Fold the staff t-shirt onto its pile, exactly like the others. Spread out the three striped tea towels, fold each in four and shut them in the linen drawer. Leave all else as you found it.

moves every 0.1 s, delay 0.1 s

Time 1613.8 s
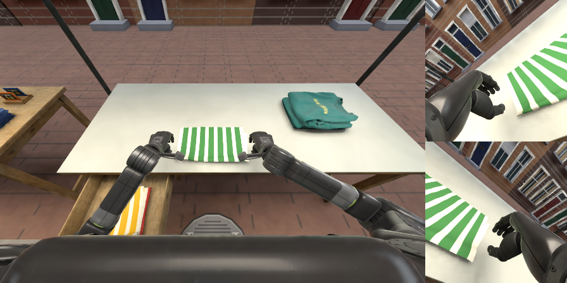C554 R544634343500596528500472596034t515522624i521572626m504571625r488572622l472574609e610604265 L450634343500596528501528404035t515478625i521428625m504428625r488428622l472426609e409625248 E500554

R497503533494500500500 L501503533494499500500
R497504532494500500500 L501504532494498500500
R497504531495500500500e487496524 L501505531495498500500
R497505530495500500500 L501505529495498500500
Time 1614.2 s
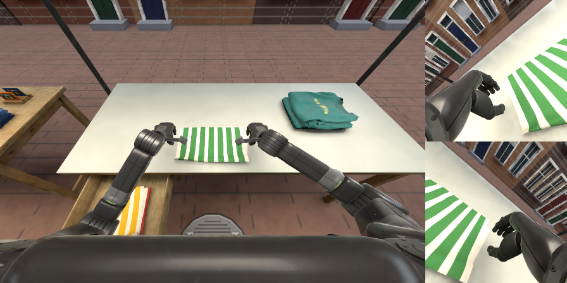C554 R542636356500598520500480598035t515522624i521572626m504572625r488572622l472575609e604604274 L451636355499598520504520402035t515478625i521428625m504428625r488427622l472426609e414623261 E500554

R498505529495500500500 L501505528495499499500
R497506528495500500500 L501506528495499499500
R497507528495500500500 L501507527495498500500
R497509527495500500500 L501509527495498500500
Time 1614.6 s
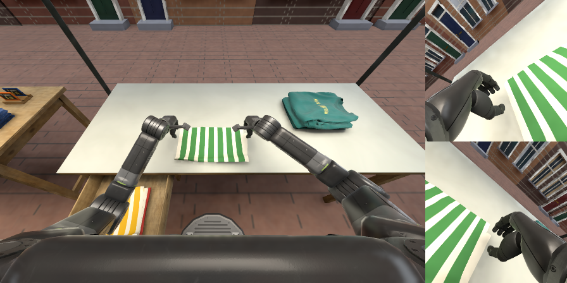C554 R541639366500599513500487599035t515522624i521572626m504572625r488572622l472575609e599603281 L451639366500599513505513401035t515478625i521428625m504428625r488427622l472426609e418621270 E500554

R498512526496500500500 L500512526496498500500
R497514526496500500500 L500514525496498500500
R497516525496500500500 L501516523496498499500
R497517524496500500500 L500517522496498499500
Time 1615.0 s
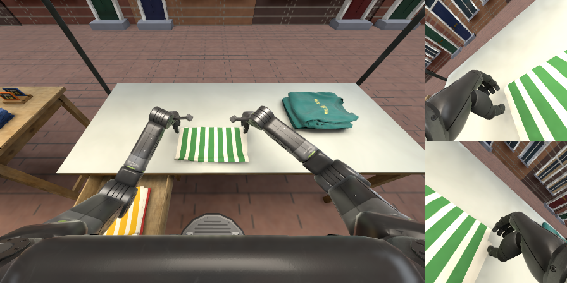C554 R540645379500600505499495600035t515522624i521572626m504572625r488572622l472575609e589602291 L452645378499600505508505400035t515478625i521428625m504428625r488427622l472426609e425616282 E500554

R498515519497500500500 L500515518497498500500
R499510513498500500500 L500510512498498500500
R500504506499500500500 L501505506499499500500
hold
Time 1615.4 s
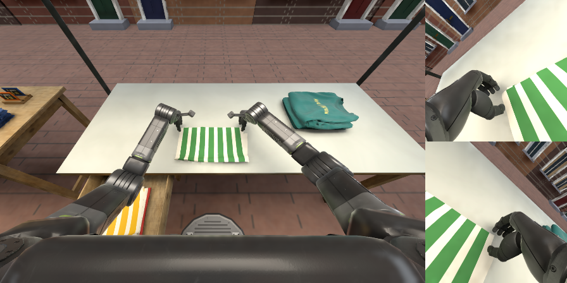C554 R540651386500600500499500600035t515522624i521572626m504572625r488572622l472575609e583600295 L452651385500600500511500401035t515478625i521428625m504428625r488427622l472426609e428613287 E500554

hold
hold
L499499499
hold
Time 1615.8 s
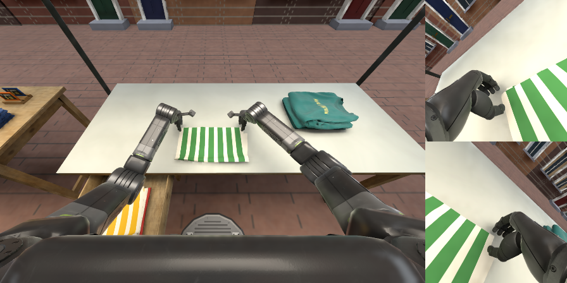C554 R540651386500600500499500600035t515522624i521572626m504572625r488572622l472575609e583600295 L452651385500600500511500401035t515478625i521428625m504428625r488427622l472426609e428613287 E500554

hold
L499498497
hold
hold
hold
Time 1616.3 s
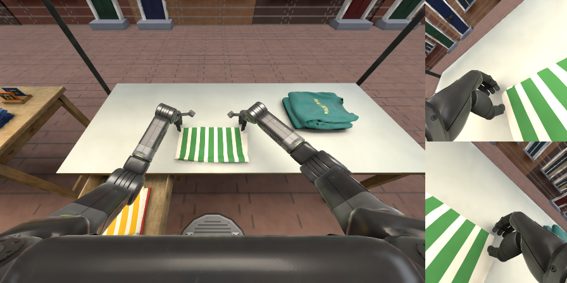C554 R539651386500600500499500600035t515522624i521572626m504572625r488572622l472575609e583600295 L452651385500600500511500401035t515478625i521428625m504428625r488427622l472426609e428613286 E500554

R500501499 L500501499
R500504498 L500504498
R500508498 L500508497
R500510498 L500510496
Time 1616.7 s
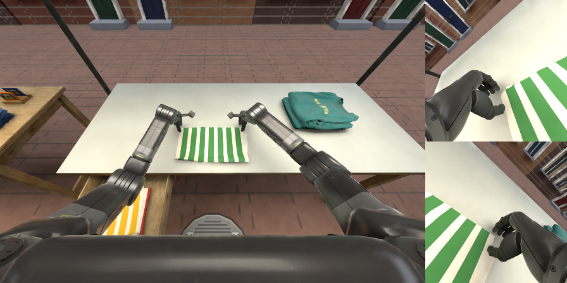C554 R540652386500600500499500600035t515522624i521572626m504572625r488572622l472575609e583601295 L452652384500600500511500401035t515478625i521428625m504428625r488427622l472426609e428614286 E500554

R500510498 L500510496
R500510499 L500510496
R500508499 L500508497
R500505499 L500506498
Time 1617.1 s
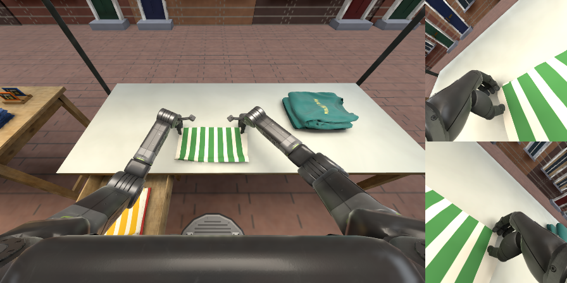C554 R540658386500600500499500600035t515522624i521572626m504572625r488572622l472575609e581602294 L452658383500600500511500401035t515478625i521428625m504428625r488427622l472426609e428615284 E500554

R500502499 L500502499
hold
hold
Rt501502501i500496500m500497500r500497500l500497500 Lt500497500i500503500m500503500r500503500l500503500
Rt500505500i500494500m500495500r500494500l500495500 Lt500494500i500505500m500505500r500505500l500505500
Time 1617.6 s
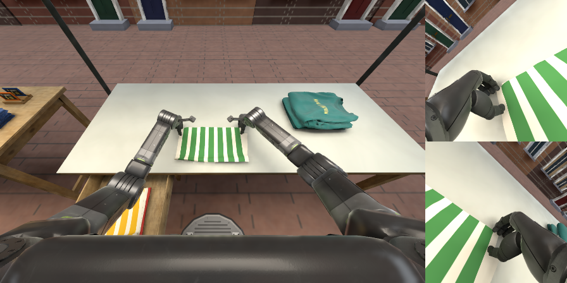C554 R540658386500600500499500600035t515522624i521572626m504571625r488572622l472575609e581602294 L452658383500600500511500401035t515478625i521428625m504428625r488427622l472426609e429615285 E500554

Ri500494500m500495500 Li500505500m500505500r500505500l500505500
Rt500506500i500494500m500495500r500494500l500495500 Lt500495500i500505500m500505500r500505500l500505500
Rt501505500i500494500m500495500r500494500l500495500 Lt500495500i500505500m500505500r500505500l500505500
Rt501505500i500494500m500495500r500494500l500495500 Lt500495500i500505500m500505500r500505500l500505500
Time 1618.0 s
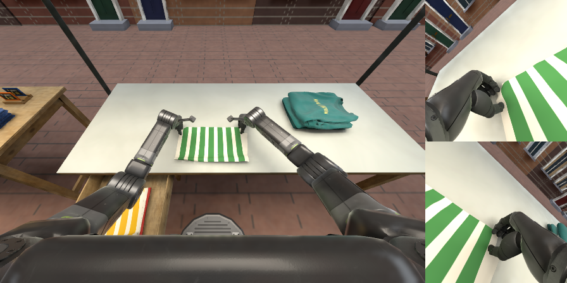C554 R540658386500600500499500600024t514525625i521564626m504565626r488565622l472568609e581602295 L452658383500600500511500401023t515472625i521434625m504434625r488434622l472433609e429615285 E500554

Rt501506500i500494500m500494500r500494500l500494500 Lt500495500i500505500m500505500r500505500l500505500
Rt500506500i500494500m500494500r500494500l500494500 Lt500494500i500506500m500505500r500505500l500505500
Rt500506500i500494500m500494500r500494500l500494500 Lt500494500i500506500m500505500r500505500l500505500
Rt500507500i500493500m500494500r500494499l500494500 Lt500493500i500506500m500505500r500505500l500505500
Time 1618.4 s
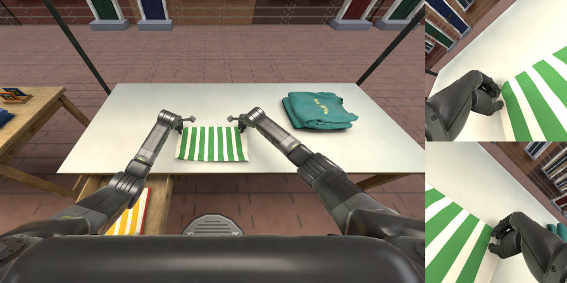C554 R539657386500600500499500600012t515530625i521556626m504558626r488557622l472561609e581602295 L452658384500600500511500401012t515467625i521440626m504441625r488440622l472439609e429615285 E500554

Rt500507499i500493499m500494499r500494499l500494500 Lt500493500i500506500m500505500r500505500l500506500
Rt501507499i500493498m500494499r500495500l501494500 Lt500492499i500507499m500505500r500505500l500506500
Rt501507500m500495500r500496500l501494500 Lt500491499i500508499m500505500r500505500l500506500
Rm500496500r500496500l500495500 Li499508498m500505500r500505500l500506500
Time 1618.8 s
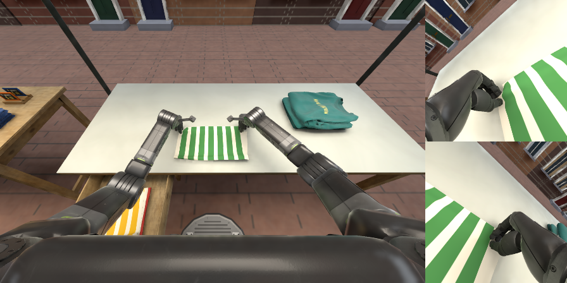C554 R539658386500600500499500600000t515536624i522549625m504551625r488551622l472554610e581602295 L452658384500600500511500401002t515463626i522445626m504446625r488446622l472445609e429615285 E500554

Rt500506500m500497500 Lt500497499i499503499m500506500r500505500
Rt500509499 Lt501489496i499508497m500503498r500504500
Lt502477491i499514494m501505496
Rt501510497i499498499m500498499 Lt504466485i498520492m501508495
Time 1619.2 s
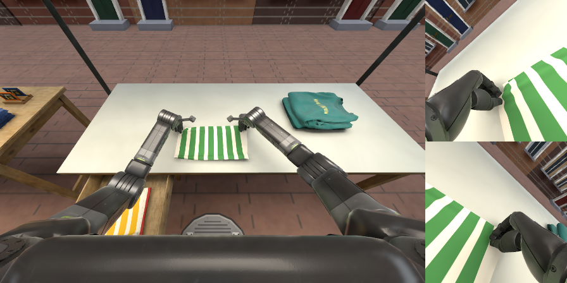C554 R539657386500600500499500600000t514539626i522549625m504548626r488547622l472549610e581602295 L452658384500600500511500401000t515462626i521446626m503450626r487452622l472451609e429615285 E500554

Rt503521491i498491496m500494497 Lt504465483i497521491
Rt504531484i497485493m501491495
Rt504532483i498483492m501491495
Lt504469484
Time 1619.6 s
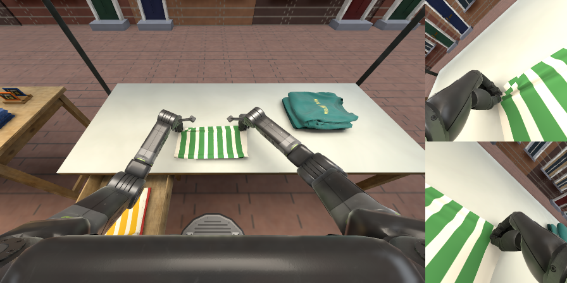C554 R539658386500600500499500600000t515546623i524549625m504547625r488547622l472549610e581603294 L452658384500600500511500401000t515456624i522446627m504455623r488453622l472451609e429615285 E500554

Rt504526486i495485493
Ri498484493
hold
hold
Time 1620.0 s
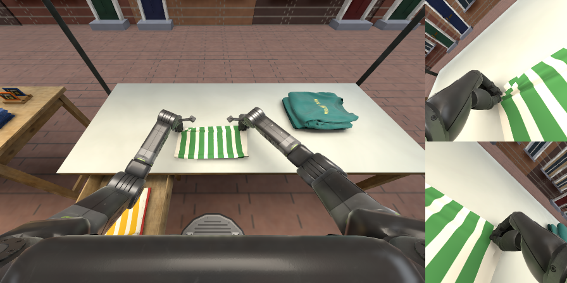C554 R539658386500600500499500600000t513549622i521549625m502547625r488547621l472549610e581603294 L452658383500600500511500401000t515456624i522446627m504455623r488453622l472451609e429615285 E500554

R501498496i499484492 L499498497
R501495494i499484492 L499494494
R501490492e509497498 L499490492
R500486491 L500487491
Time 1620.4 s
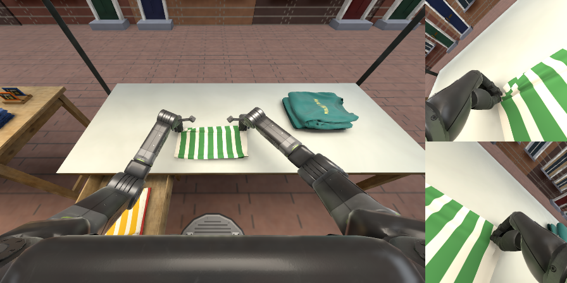C554 R540657385500600500499500600000t512549622i520548625m502548625r488547621l472549610e582603293 L452657382500600500511500401000t515456624i522446627m504455623r488453622l472451609e428616284 E500554

R500485491 L500486491
R500486491 L500486491
R500486491 L500486491
R500486491t503496502i500501501m502502500r500504500l501503500 L500486491
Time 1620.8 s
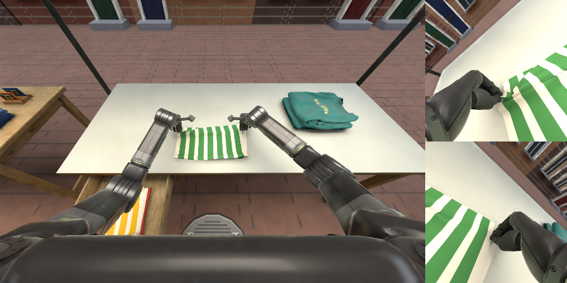C554 R540652382500600500499500600000t512549622i521548625m502547625r488547621l472549610e586602292 L452652379500600500511500401000t515456624i522446627m504455623r488453622l472451609e426617282 E500554

R500486491t502495501i501502501m502503500 L500486491
R500487491t501494501i501502500m501503500l500503500 L500487491
R499489493i501500500 L500489493
R500492495t500497500 L499492495e495499500
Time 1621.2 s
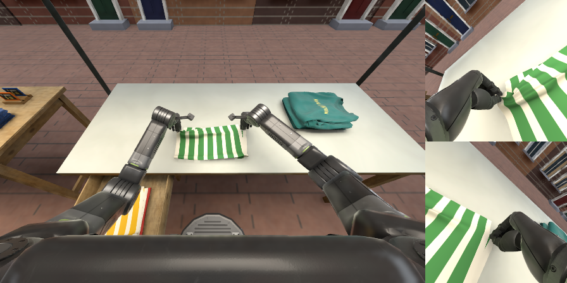C554 R540647378500600500499500600000t513547622i522551626m504549625r488551621l473552609e589601291 L452647376500600500511500401000t515456624i522446627m504455623r488453622l472451609e425617280 E500554

R500495497t500498500 L499495497
Rm499501501 L500497498
Rt500499500i501500500
Rm499502501
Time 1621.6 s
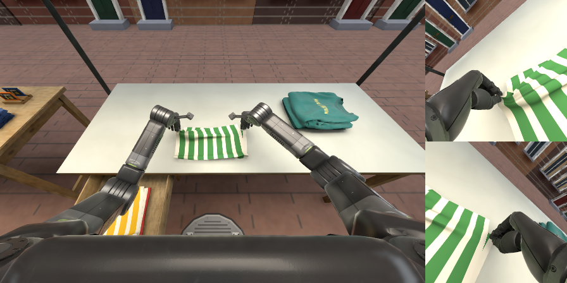C554 R540645377500600500499500600000t513546622i523550626m503549625r488551622l472553609e590601291 L452645374500600500511500401000t515456624i522446627m504455623r488453622l472451609e424617280 E500554

Rt500498500
Rt499498500
Ri500502501
hold
L501499499
hold
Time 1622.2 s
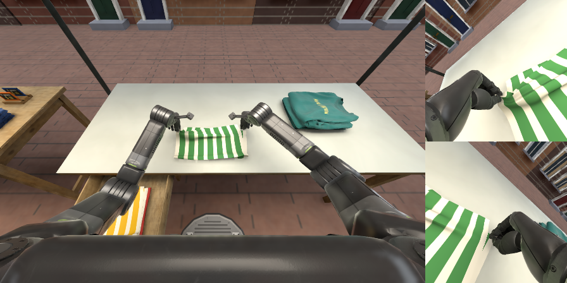C554 R540645377500600500499500600000t513545621i524551626m502551626r488551622l472553609e590601291 L452645374500600500511500401000t515456624i522446627m504455623r488453622l472451609e424617280 E500554

Ri500499500
hold
hold
R499500501500499500500
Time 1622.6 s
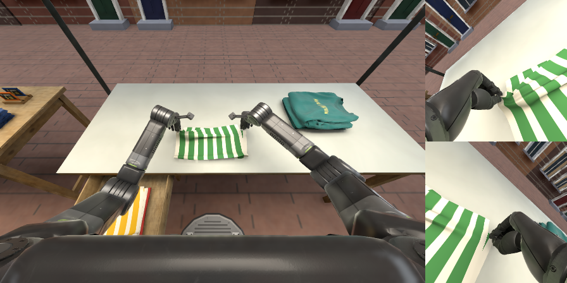C554 R540645377500600500499500600000t513545621i524551626m502551626r488551622l472553609e590601291 L452645374500600500511500401000t515456624i522446627m504455623r488453622l472451609e424617280 E500554

R498501503500497500500t499495501i500504501m500503500r499504501l500504500
R497502505500496500500t499485502i501512502m500512501r500511501l499511500
R497502507499495500500t499479501i500519501m499516500r500514500l500517500
R497502508499494500500t501483501i500514500m500516500
